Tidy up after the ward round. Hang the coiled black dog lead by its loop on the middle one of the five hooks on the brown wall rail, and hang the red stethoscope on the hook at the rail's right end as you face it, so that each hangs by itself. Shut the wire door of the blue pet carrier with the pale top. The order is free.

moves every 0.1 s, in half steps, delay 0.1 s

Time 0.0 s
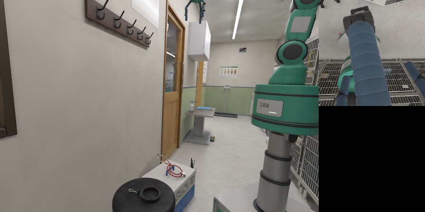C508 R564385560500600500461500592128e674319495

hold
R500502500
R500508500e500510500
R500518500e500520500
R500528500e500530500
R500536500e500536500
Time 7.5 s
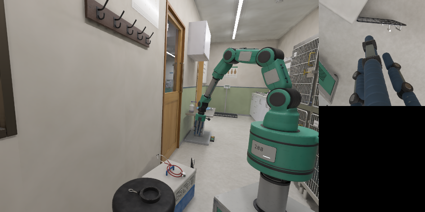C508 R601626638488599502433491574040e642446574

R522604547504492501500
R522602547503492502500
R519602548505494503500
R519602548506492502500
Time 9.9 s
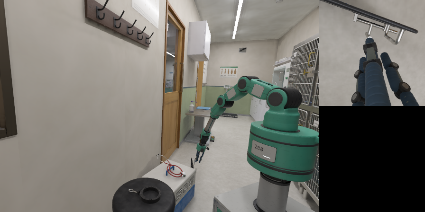C508 R617720675485599506419484556032e649540605

R492574509
R491570506
R491558503
R493544503
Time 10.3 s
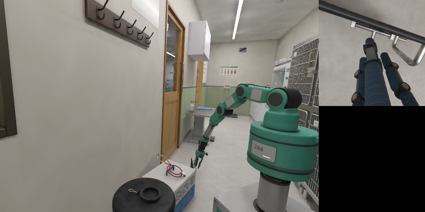C508 R615736677485599506419484556032e649558603

R495524504
hold
hold
R501500498500500500477
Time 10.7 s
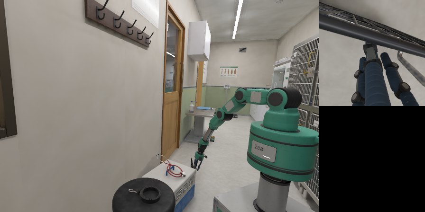C508 R614743677485599507419483556032e649566601

hold
hold
hold
hold
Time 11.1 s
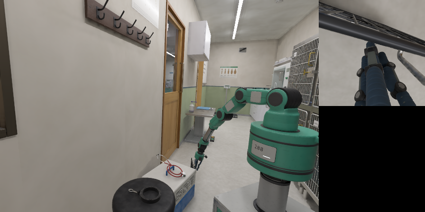C508 R614743677485599507419483556013e649566601

hold
R497498501502500501496
R476498504
R452498504
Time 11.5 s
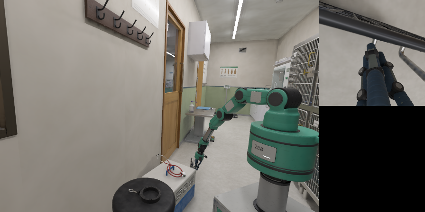C508 R614743677485599507419484556012e649566601

R431498500
R421498496
R417498491
R418498487
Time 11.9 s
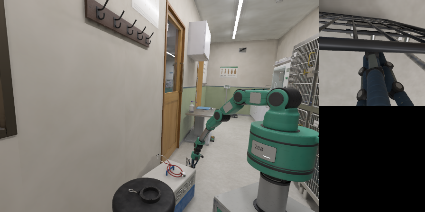C508 R602743677485599507419484556012e642569599

R418498483
R422498478
R421498475
R422498473
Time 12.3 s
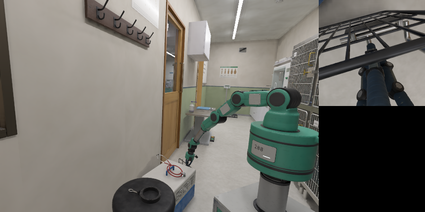C508 R585743674485599507419484556012e633571595

R432498472
R441498473
R455498478
R469500485
